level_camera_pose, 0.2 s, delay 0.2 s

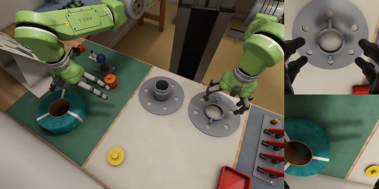R -248 459 308, 1 100 1, 98 -1 -20, 126, tips 18 -101 127, 18 103 128, -18 103 128, -18 -103 128. L 266 493 270, 0 100 0, 84 0 -54, 88, tips 18 52 147, 18 -52 147, -18 -52 147, -18 52 147. Base. Camera 576, -4 85 53, 100 5 0
R438615327501600501598499480126t500500500i500500500m500500500r500500500 L567623318500600500584500446088t500500500i500500500m500500500r500500500 B500500500

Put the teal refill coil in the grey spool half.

R415620319500600500598500482126i500499500m500499500r500501500 L564631316500600500587500450088r500501500
